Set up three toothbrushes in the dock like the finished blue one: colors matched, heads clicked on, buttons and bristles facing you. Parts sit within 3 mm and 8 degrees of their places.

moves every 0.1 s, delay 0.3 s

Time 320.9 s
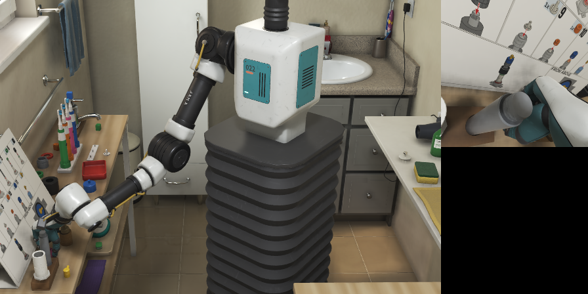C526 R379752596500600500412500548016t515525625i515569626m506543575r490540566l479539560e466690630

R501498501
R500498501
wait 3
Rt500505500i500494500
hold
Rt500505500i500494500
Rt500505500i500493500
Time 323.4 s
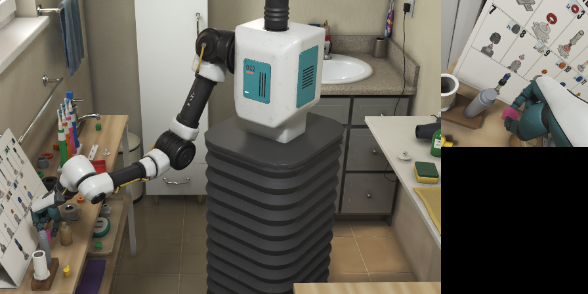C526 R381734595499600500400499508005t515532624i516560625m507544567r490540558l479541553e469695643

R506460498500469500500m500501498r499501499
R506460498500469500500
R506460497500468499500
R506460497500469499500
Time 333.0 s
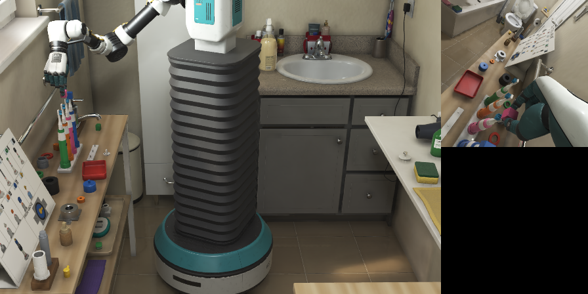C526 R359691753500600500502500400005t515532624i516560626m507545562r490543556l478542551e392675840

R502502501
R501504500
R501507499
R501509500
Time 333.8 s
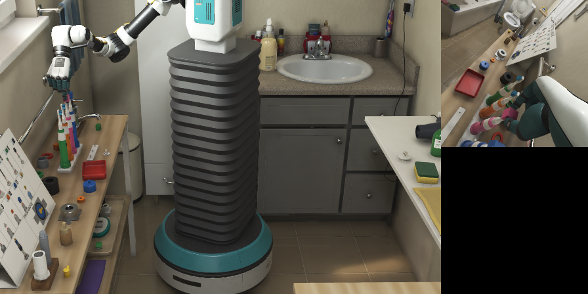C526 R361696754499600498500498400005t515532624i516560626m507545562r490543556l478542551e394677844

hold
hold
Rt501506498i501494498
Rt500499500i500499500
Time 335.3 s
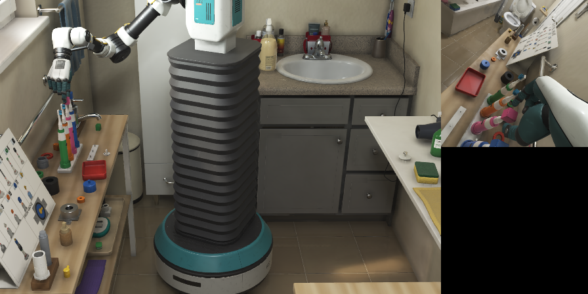C526 R361695754498600498499498400020t515523624i515571625m507544573r490540565l479539559e394677845

R521509531502514511500
R518518532502516508500
R515523533502518505500
R510529532502517503500
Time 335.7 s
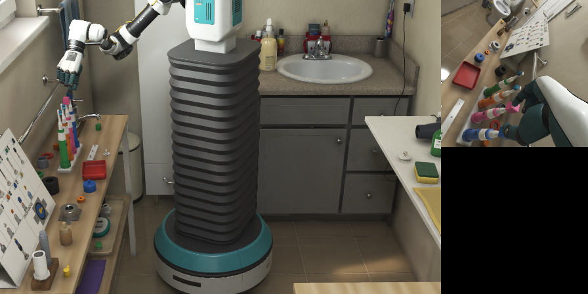C526 R367693763484599500487498401020t515523624i515571625m506544574r490540565l479539559e396678854

R504537530502516502500
R495542525501513500500
R486546517500508498500
R478546511499504497500
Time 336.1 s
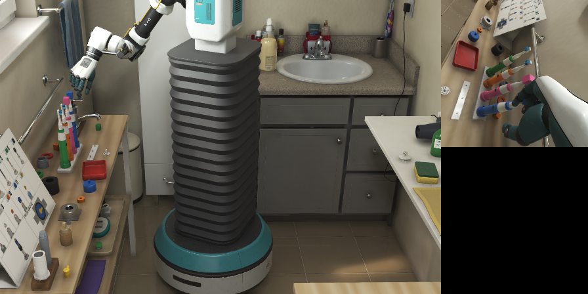C526 R372704778478597507463499407020t515523624i515571625m506544574r490540565l479539559e407684868

R475547507498502497500
R474546505498502496500
R475544502498502496500
R473536495498504497500
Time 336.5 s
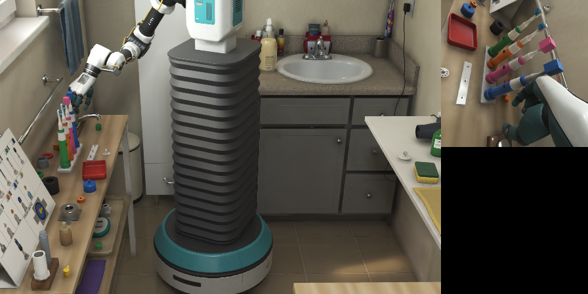C526 R365724785482598509452500412020t515523624i515571625m506544574r490540565l479539559e412683877

R472526484499507499500
R473515473499507500500
R476508465
R481503464500498500500
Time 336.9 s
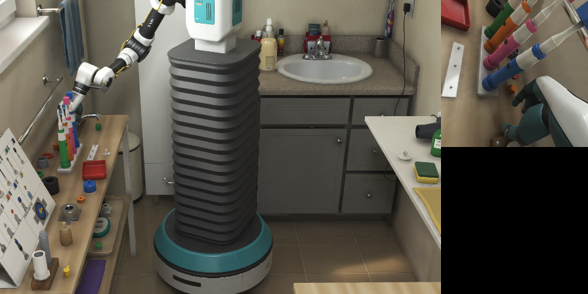C526 R351743784488599507447500416020t515523624i515571625m506544574r490540565l479539559e413688867

R489500469500493500500
R495499479500493501500
R499498491500496501500
hold
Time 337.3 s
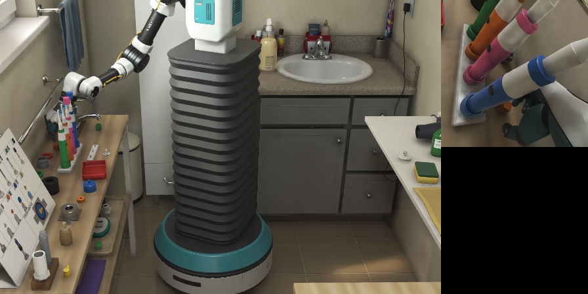C526 R343746771489599507446500416020t515523624i515571625m506544574r490540565l479539559e413691851

hold
hold
hold
R500505501500499501500
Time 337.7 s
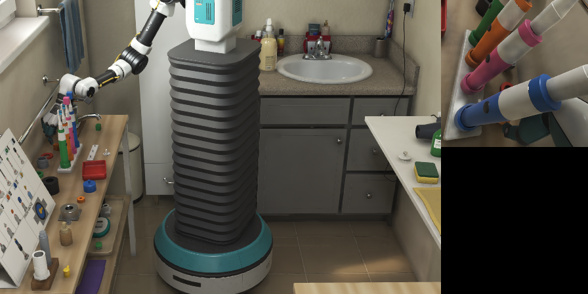C526 R343746767488599507451500413020t515523624i515571625m506544574r490540565l479539559e412691845

R499511502501498501500
R500513502
R500511501
R500506501
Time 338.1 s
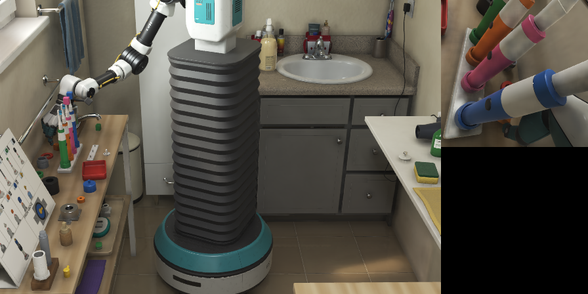C526 R342748768487599507452500412020t515523624i515571625m506544574r490540565l479539559e412691845

hold
hold
hold
hold
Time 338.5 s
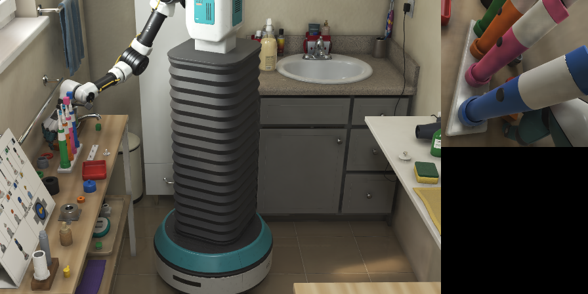C526 R342753768487599507452500412020t515523624i515571625m506544574r490540565l479539559e413691844

Rt500505500i500495500
hold
Rt500505500i500495500
Rt500505500i500494500
Rt500504500
Rt500504500i500494500
Rt500504500i501494500
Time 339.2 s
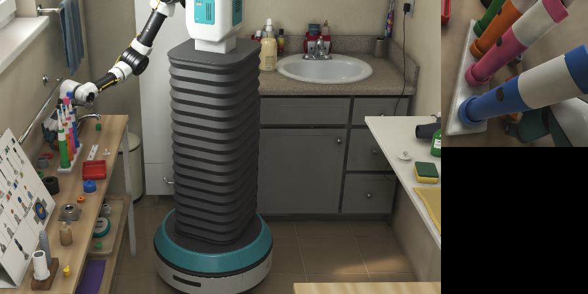C526 R342753768487599507452500412013t515527624i515567626m506544574r490540565l479539559e413691844

Rt500505500i501494500
Rt500503499i501496499m500500499
Rt501508497i501492497m500500498r500500498l500500498
R501499500t501512495i502488495m501500497r500500497l501500497
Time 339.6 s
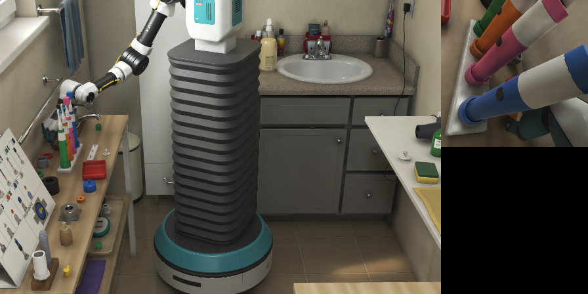C526 R342752768487599507452500412006t515531625i515562626m506544574r490540565l479539559e413691844

Rt501512496i501489496m500500497
R501497500t501513496m500500497r500500497l501501497
R503490505500503500500t501512497m500500497r500500497
R506482513500506500500i502489496m500500497l500500498
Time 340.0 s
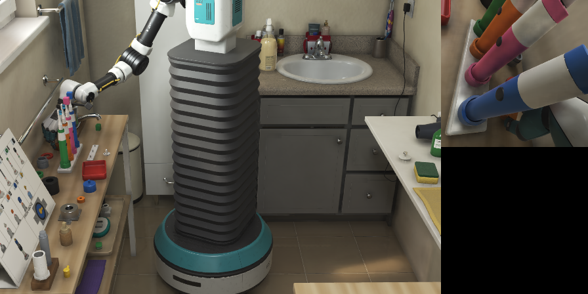C526 R342753768487599507452500412005t515532624i516560626m506544573r490540564l479539558e413691844

R511481525500508500500m500500497r500501497l500500498
R517483534500507500500
R527483537500499500500m500500497r500501497l500501498
R535480533500490500500
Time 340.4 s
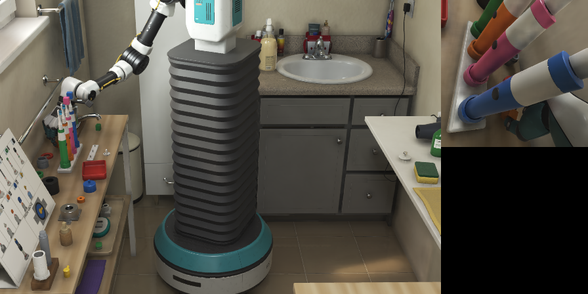C526 R343748772487599508447500415005t515532624i516560625m506544569r490540560l479540554e413691852

R537470518500487500500
R537461503500488500500m500500497r500501499l500501499
R535456494500490499500
R532455490501490499500
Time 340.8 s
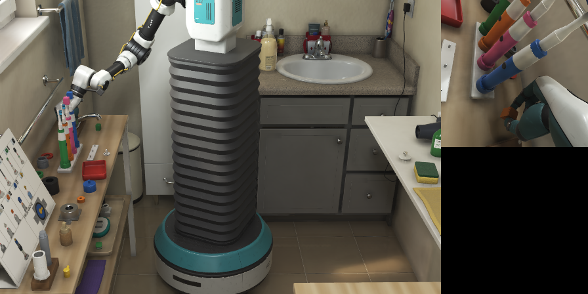C526 R353742785487599507449500414005t515532624i516560625m506544566r490541557l478540552e413686871

R529453486501489500500m500501499r499501499l500501499
R525453482500488500500
R516453476500486499500
R508454469500485499500
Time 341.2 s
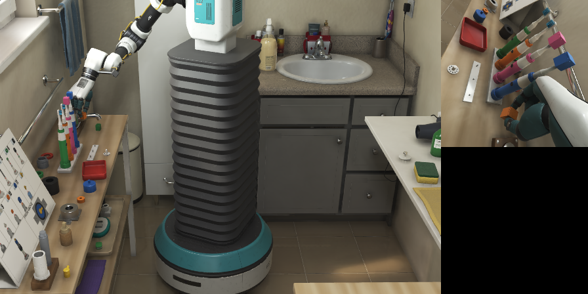C526 R369722784485599505466500406005t515532624i516560625m506544563r490542557l478541551e405675882

R499457463500484500500
R492462459500484500500
R486467456500486499500
R482473454500489499500
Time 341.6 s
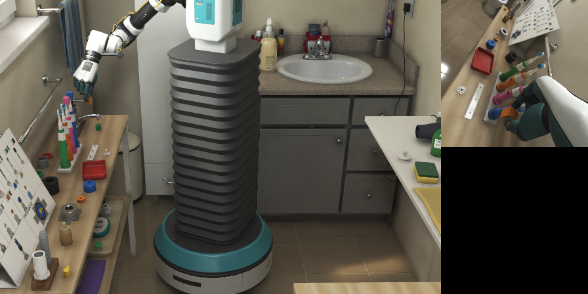C526 R375705776485599502483500402005t515532624i516560625m506545562r490543556l478542551e398672876

R479482452500493500500
R478491453500498501500
R481499461500502501500
R484503471500504501500
